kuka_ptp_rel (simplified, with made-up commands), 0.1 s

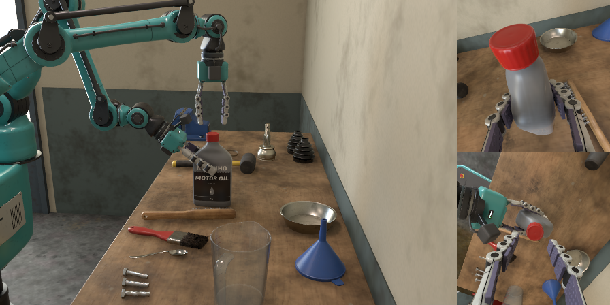R joints -31 58 83 0 90 106, 654 195 275, 0 0 -100, 96 26 0, 56. L joints 1 36 162 -2 36 3, 649 200 126, 81 4 -59, 5 -100 0, 55. Torso joints 237. Camera 800 -1033 561, -8 95 -30, 100 8 1

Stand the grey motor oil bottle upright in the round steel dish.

R: PTP_REL {A1 1.35, A2 -3.76, A3 2.04, A4 -0.01, A5 -0.02, A6 -1.35}
L: PTP_REL {A1 -0.05, A2 -2.07, A3 -1.95, A4 -0.07, A5 -0.02, A6 0.09}
L: GRIP(48.1)
